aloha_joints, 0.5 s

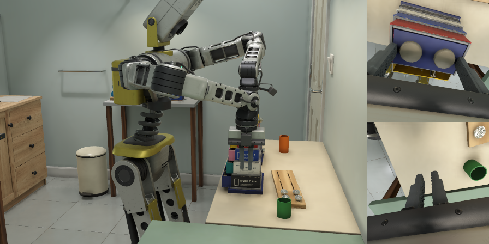R joints 95 47 -110 107 89 -72 -43, 423 -196 139, 0 2 -100, 98 21 0, 13. L joints 106 14 -108 102 103 -74 95, 380 -1 212, 0 0 -100, 19 -98 0, 100. Torso joints 467. Base. Camera 733 -1475 577, -37 90 -22, 93 37 -2
[1.855, 0.238, -1.880, 1.785, 1.803, -1.284, 1.663, 0.91, 1.653, 0.818, -1.921, 1.862, 1.555, -1.262, -0.749, 0.12, 0.467, 0.000, 0.000, 0.000]

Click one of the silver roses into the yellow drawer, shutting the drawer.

[1.963, 0.323, -1.818, 1.817, 1.912, -1.376, 1.607, 0.87, 1.516, 0.599, -1.856, 1.427, 1.752, -1.195, -1.297, 0.29, 0.468, 0.000, 0.000, 0.000]
